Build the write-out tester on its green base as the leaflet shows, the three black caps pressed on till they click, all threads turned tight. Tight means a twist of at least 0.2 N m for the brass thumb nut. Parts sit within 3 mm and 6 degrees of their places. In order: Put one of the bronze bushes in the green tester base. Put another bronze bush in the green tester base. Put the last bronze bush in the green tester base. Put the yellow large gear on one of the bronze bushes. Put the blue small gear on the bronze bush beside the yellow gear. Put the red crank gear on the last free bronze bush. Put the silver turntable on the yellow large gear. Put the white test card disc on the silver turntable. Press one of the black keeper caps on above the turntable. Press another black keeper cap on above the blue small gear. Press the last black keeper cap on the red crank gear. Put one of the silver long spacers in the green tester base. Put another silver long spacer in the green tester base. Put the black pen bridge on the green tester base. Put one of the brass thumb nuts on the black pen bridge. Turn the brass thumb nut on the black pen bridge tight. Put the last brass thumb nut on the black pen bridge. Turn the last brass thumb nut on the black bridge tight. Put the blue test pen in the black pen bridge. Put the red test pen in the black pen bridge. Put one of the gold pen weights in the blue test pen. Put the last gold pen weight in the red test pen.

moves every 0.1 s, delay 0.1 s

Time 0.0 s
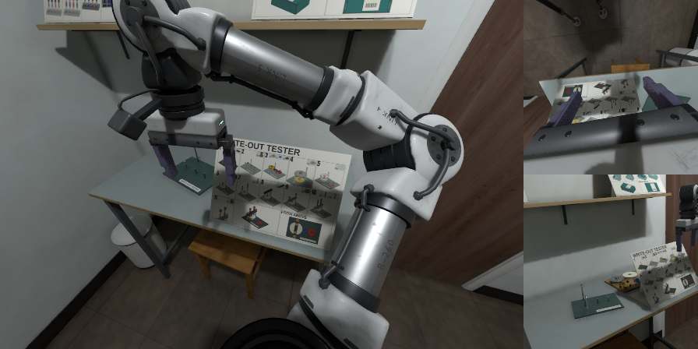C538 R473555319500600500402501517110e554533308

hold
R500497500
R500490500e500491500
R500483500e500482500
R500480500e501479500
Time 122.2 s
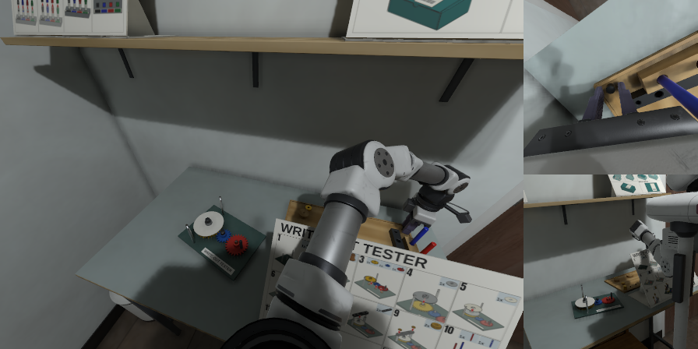C538 R631638346501600500446500416027e549551321

hold
R500500501
hold
hold
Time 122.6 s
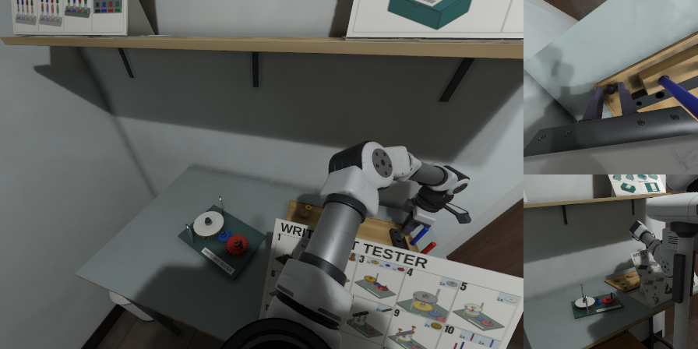C538 R631638346501600500446500416027e548551321

hold
R500500500500500500474
hold
hold
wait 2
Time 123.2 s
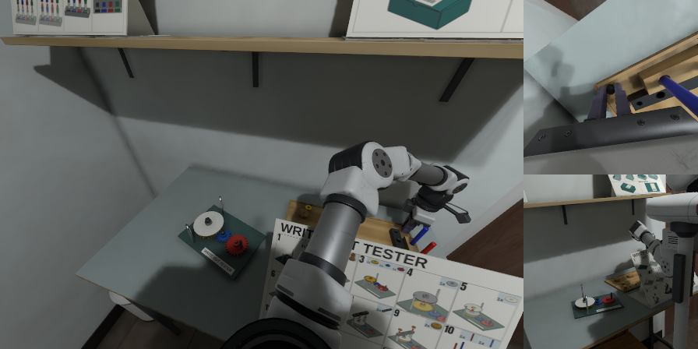C538 R631638346501600500446500416015e548551321

hold
R500495500
R500485499e495497502
R494473499e486496507
R485463498e475491510
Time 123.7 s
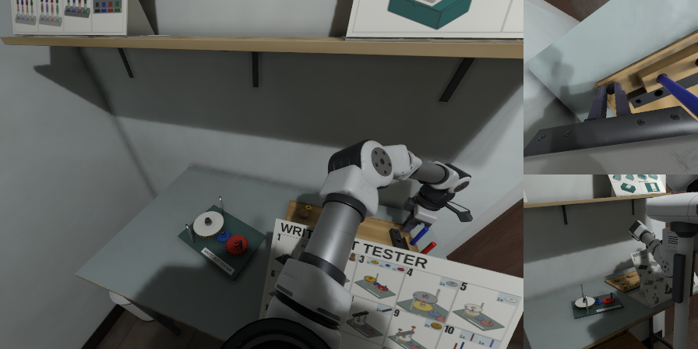C538 R631634346501600500446500416015e545550323

R473463497e463491514
R460471496499500501500e452496518
R451484495499500501500e446502519
R448494494e443510518
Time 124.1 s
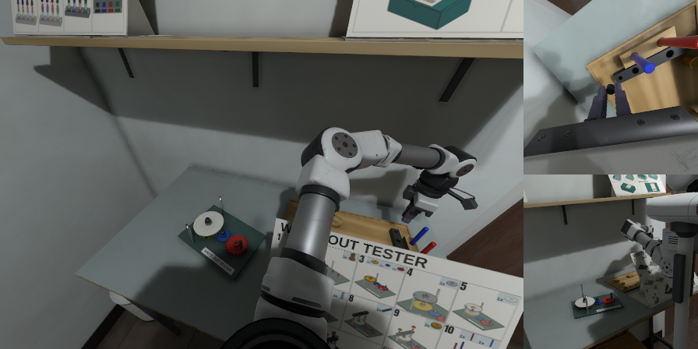C538 R617620345501600500446500416015e525547330

R447498494e443512514
R447500495e445505507
R446501494e446508504
R446501493e445508500
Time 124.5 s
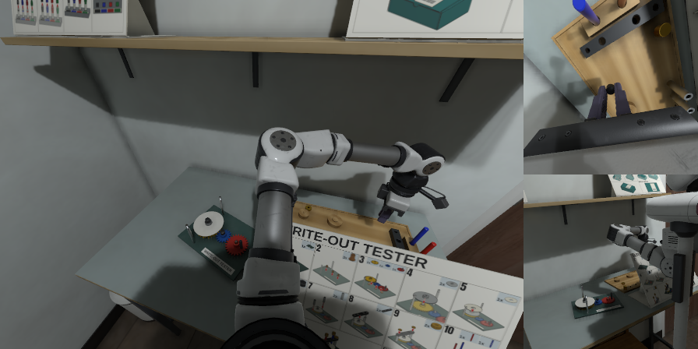C538 R594618343501600500446501416015e501551333

R446502494e448503495
R446502494
R446501494
R446501494
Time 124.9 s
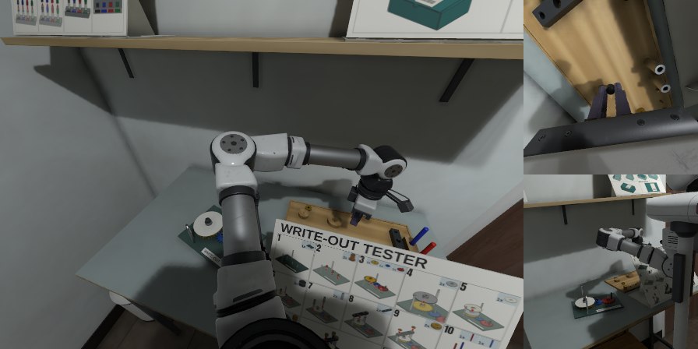C538 R571619340501600501446501416015e478551329

R446501494
R446501494
R446501494
R446501494
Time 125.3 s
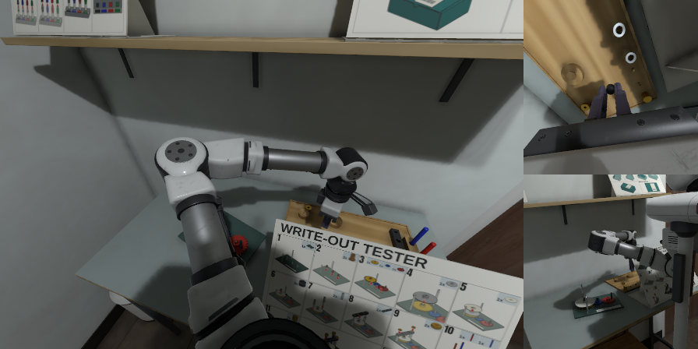C538 R547619338501600501446501416015e456550318

R447500495
R447500495
R447500494
R446501494
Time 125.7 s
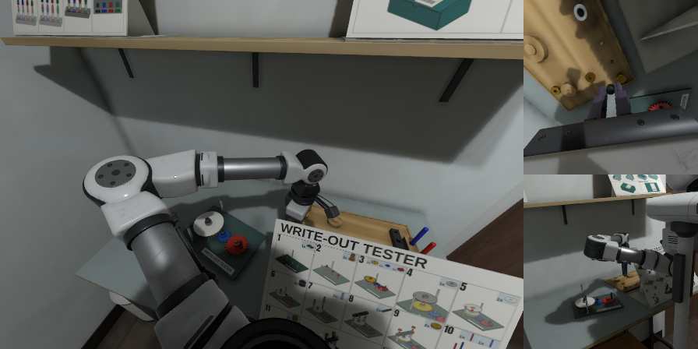C538 R524619336501600501446501416015e437552301

R447501495
R447500495
R448501495
R451503495
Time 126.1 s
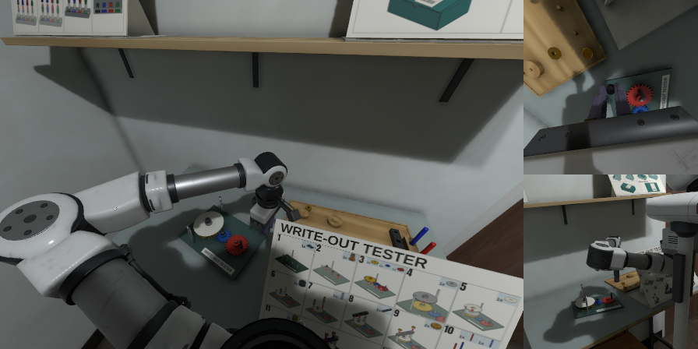C538 R501619334501600501446501416015e424556280

R458505495
R466507496
R476509498
R486510499
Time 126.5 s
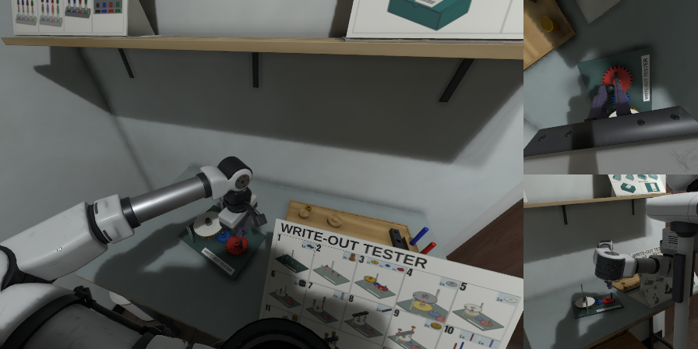C538 R484621332501600501446501416015e419559267

R494507500
R498503500
hold
hold
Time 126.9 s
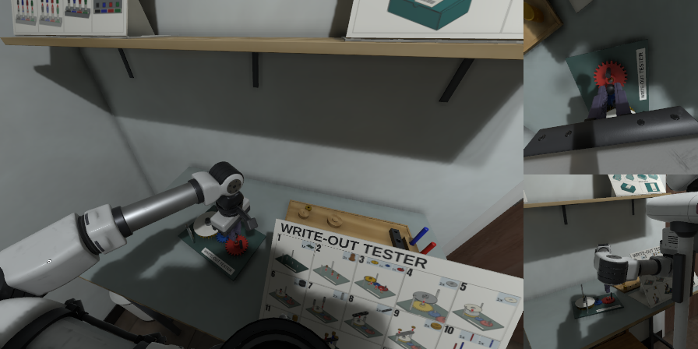C538 R481624332500600501446501416015e418560266

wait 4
R500506500
R500512500
R500513501
R500511500
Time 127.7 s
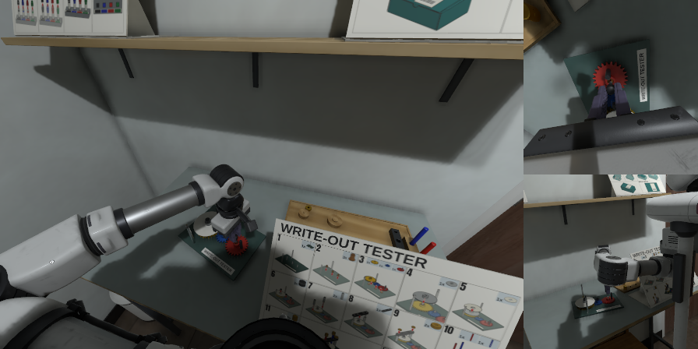C538 R481627332500600501446501416015e418562267

R500509500
R500508500
R500508500
R500508500
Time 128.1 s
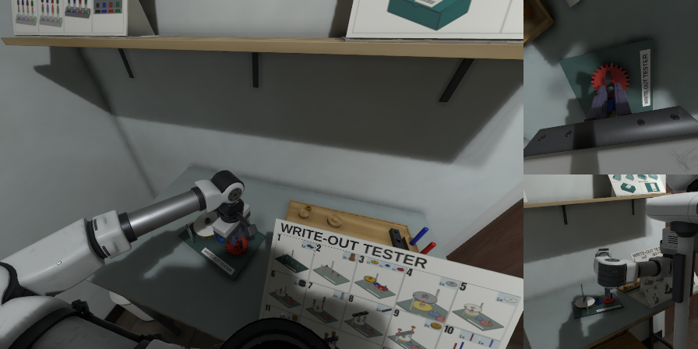C538 R481631332501600501446501416015e418564267

R500508500
R500509500
hold
hold
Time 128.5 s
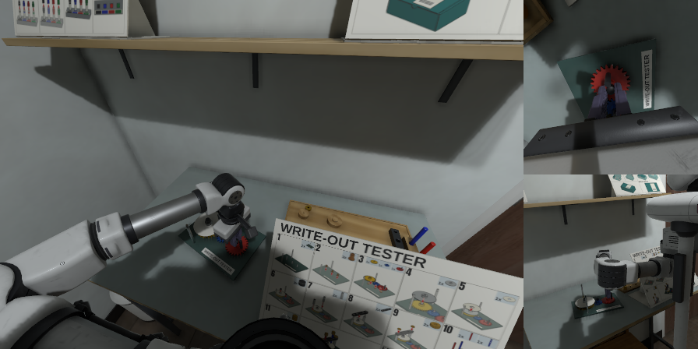C538 R481632332500600501446501416015e418564268

R500506500
R500502500
R500500500
R500498500
R500497500
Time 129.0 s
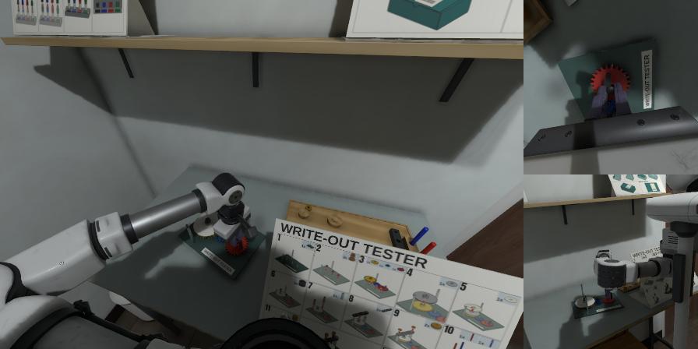C538 R481632332500600501446501416015e418564267

hold
hold
hold
hold
R500497500500500500511
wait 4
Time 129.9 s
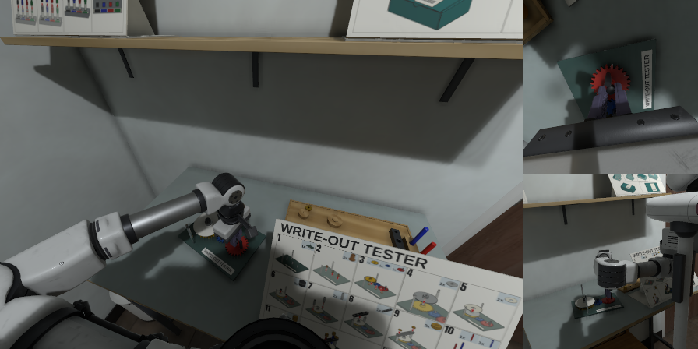C538 R481632332500600501446501416026e418564267

hold
R500495500
R500485500
R502472502
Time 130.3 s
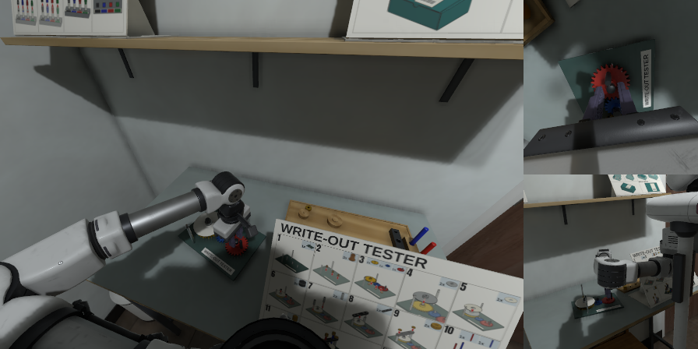C538 R481630332500600501446501416026e418562267

R505460505
R512456510500502500510
R520460517500504500500
R528471525500506500500
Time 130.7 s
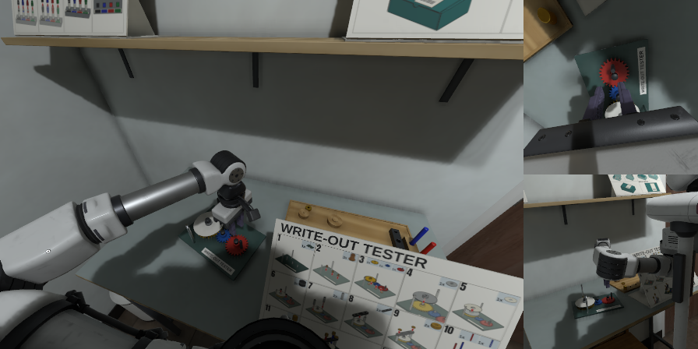C538 R485613335500600501444501417026e421554272

R535483530500508500500
R538494532499509500500
R539502532500509500500
R542506527501509500500
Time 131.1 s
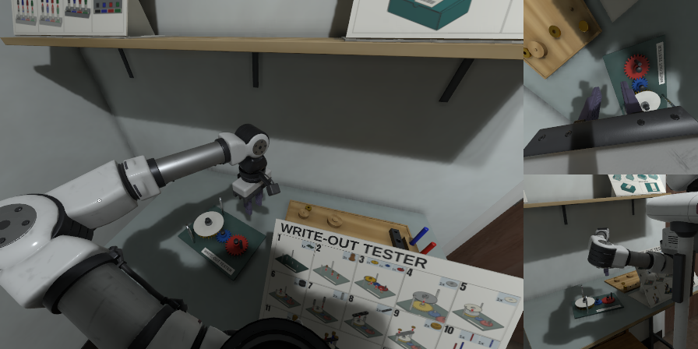C538 R500606348500600500435500424036e431551293

R546508518500509500500
R548508506500509500500
R548508494501509500500
R547508484501510499500
